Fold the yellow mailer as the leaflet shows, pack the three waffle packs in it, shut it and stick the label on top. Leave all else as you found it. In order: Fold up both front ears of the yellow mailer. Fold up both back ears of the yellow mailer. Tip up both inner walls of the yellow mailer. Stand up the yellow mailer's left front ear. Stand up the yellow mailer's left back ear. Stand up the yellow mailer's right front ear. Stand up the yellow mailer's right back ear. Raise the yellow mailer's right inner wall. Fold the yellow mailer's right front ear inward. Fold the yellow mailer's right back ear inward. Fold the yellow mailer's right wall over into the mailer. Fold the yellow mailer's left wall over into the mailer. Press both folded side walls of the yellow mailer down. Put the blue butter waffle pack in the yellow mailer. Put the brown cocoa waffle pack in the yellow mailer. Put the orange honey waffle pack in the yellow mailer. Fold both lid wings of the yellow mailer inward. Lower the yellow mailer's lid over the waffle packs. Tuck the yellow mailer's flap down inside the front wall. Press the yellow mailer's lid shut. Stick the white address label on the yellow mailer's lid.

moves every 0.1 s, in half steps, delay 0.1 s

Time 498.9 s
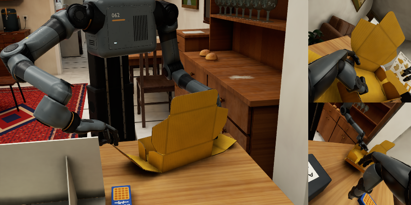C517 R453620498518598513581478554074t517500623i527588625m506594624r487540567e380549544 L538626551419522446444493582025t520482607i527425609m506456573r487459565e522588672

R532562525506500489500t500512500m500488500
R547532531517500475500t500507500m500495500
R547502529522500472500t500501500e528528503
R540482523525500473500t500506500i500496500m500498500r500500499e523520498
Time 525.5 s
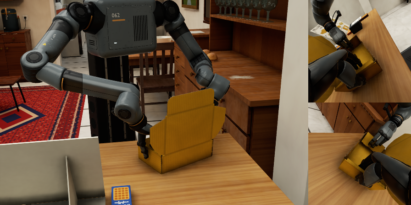C517 R491633524493600495583508555003t517537623i524557624m506557623r486543556e397553536 L537629555500600500583500555034t517476623i526426625m506425625r487460564e554577654

L508508503t500496499i500504499m500504499
Lm500504499
Lt500498500
Li500503500
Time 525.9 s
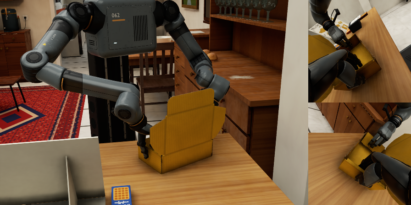C517 R491633524493600495583508555003t517537623i524557624m506557623r486543556e397553536 L537630556500600500583500555029t517473622i526427624m506427624r487460564e554577654

Li500503500m500503499
L504502500499500503500t500499500
L505504502493500512500i500504500m500504500
L508504503486500522500
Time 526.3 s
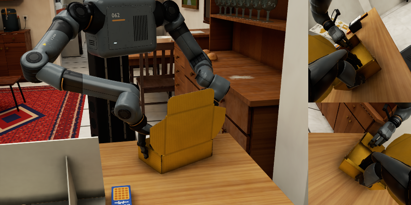C517 R491633524493600495583508555003t517537623i524557624m506557623r486543556e397553536 L537630556496600498583504555028t517472622i526428625m506428624r487460564e554577655

L511504504483500525500t500499500
L511506504484500527500t500498500i500504499m500503499
L511506504482498528500m500504499
L509510505484498527500t500498500i500504499
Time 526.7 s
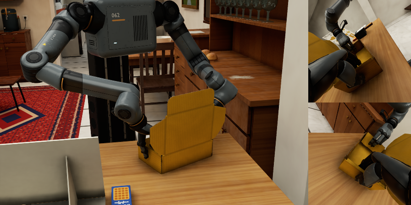C517 R491633524493600495583508555003t517537623i524557624m506557623r486543556e397553536 L538630556475595483580530552025t517471623i526430624m506430624r487459563e552578659

L505520502t500498500
L503528501501500502500
L500530500510500489500i500503500
L499530498518500481500i500503500r500501501
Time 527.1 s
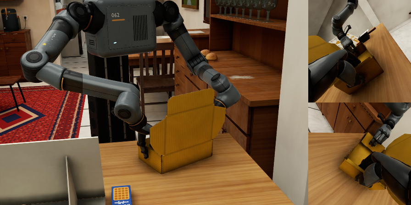C517 R491633524493600495583508555003t517537623i524557624m506557623r486543556e398553536 L538630556478596483581528552024t517472623i525432624m506432624r487459561e552579658

L497530499522498476500t500496499i500503500m500502500
L497530499524498476500t500495499i500503500m500503500
L497528499525500477500t500494499i500503500
L497526499521500479500t500493499i500504499m500503499r500500504
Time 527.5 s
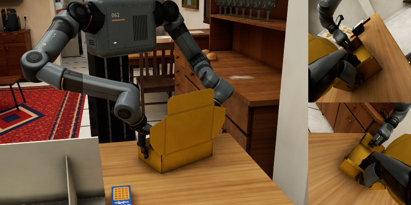C517 R491633524493600495583509555003t517537623i524557624m506557623r486543556e398553536 L537631555496600494583507555020t517470623i525434624m506434624r487459558e554577656

L497524499516500488500t500492498i500505499m500504499
L501522502510500498500t500491498m500504499
Lt501489497i500504499r500500504
Lt501488497i500505499m500504499
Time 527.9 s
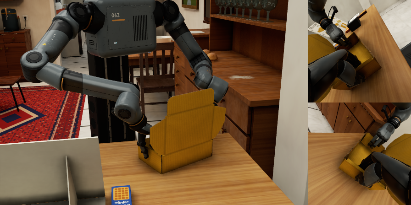C517 R491633524493600495583508555003t517537623i524557624m506557623r486543556e397553536 L537632555503600499583498555017t517470623i525436624m506436623r487459558e554577654

L502520504503500505500t501487497r500500503
L504516505496500515500t501486496i500506498m500505498
L507512506490500527500t501485495
L510508507488498530500t501484495i500506498m500505498
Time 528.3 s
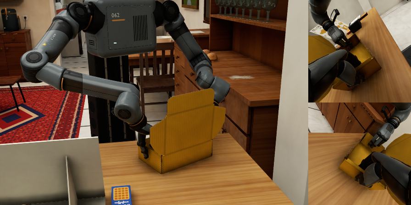C517 R491633524493600495583508555003t517537623i524557624m506557623r486543556e397553536 L537631555494600494584508554017t517470623i525437623m506437623r487458559e554577656

L511506508485498534500t502482495r500501501
L512504507485498534500t502480494i500506499
L511504506486498531500t503479493i499507498m500506498
L506514504491498519500t503478493i499509498m500508498
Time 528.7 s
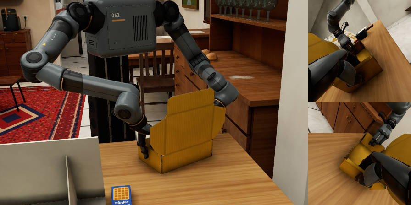C517 R491633524493600495583508555003t517537623i524557624m506557623r486543556e397553536 L538630556473594481580533551015t517469623i525437624m506437623r487457560e553578659

Rt508536480m500492498 L500522500501498506500t503478492i499510497m500509497r500501499
L497526499510498493500t503477492i499510497
L496526497518498483500t503476491i499510497m500509496
L495526498520498477500t503475490
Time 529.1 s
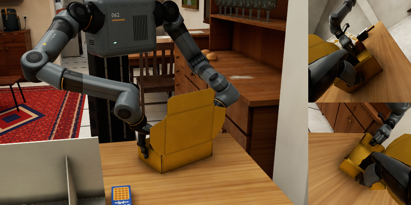C517 R491633524493600495583509555003t517537623i524557624m506557624r486543556e398553536 L538631556483598487582521553011t517468623i525440624m506440623r486457558e553578658

L495526498520498477500t503475490i499510496m500509496r500501500
L495526498522498476500
L494524496521498479500t503474490i499509497
L494522496515500489500t503474489
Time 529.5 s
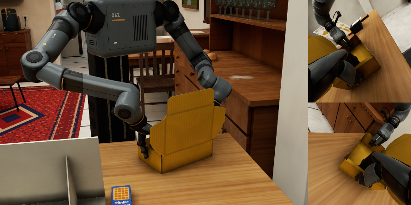C517 R491633524493600495583509555003t517537623i524557624m506557624r486543556e398553536 L538632556500600498583501555005t517465622i524444622m506443621r486457555e555577655

Lm500506497
Lt504473488i499507497r500500502
Li499508497m500506497
L496520497502500504500t504475489i499507497m500505498r500500501
L500514500494500516500t503481493i500503499m500502500
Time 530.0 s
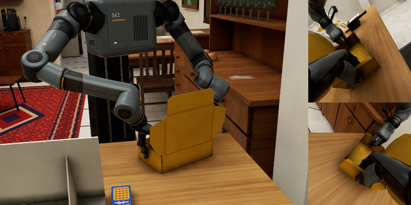C517 R491633524493600495583509555003t517537623i524557624m506557624r486543556e398553536 L538632556503600500584498555004t517465622i524444622m506444621r486457555e555576654

L504506503487500528500t502486495i500501499m500500501
L507502506484498532500t502488496i500499500m500499500
Rt507536480m500491496 L509500505483498534500t502490497m500499500
L509498505483498534500t501492498
